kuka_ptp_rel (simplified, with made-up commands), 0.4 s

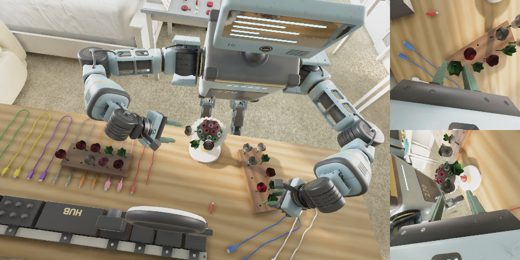R joints 148 75 -108 112 -32 84 -19, 377 -264 245, -32 69 -65, 70 -30 -66, 53. L joints 121 25 -81 77 103 -94 -69, 571 102 161, -14 -23 -96, -84 54 -1, 36. Torso joints 353. Base. Camera 743 -220 880, -51 4 -86, -4 100 7

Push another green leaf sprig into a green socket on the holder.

R: PTP_REL {A1 3.69, A2 1.17, A3 -1.16, A4 -4.43, A5 -18.14, A6 8.81, A7 7.87}
L: PTP_REL {A1 1.17, A2 -8.09, A3 5.19, A4 -12.34, A5 15.34, A6 -9.04, A7 8.67}
L: GRIP(30.4)
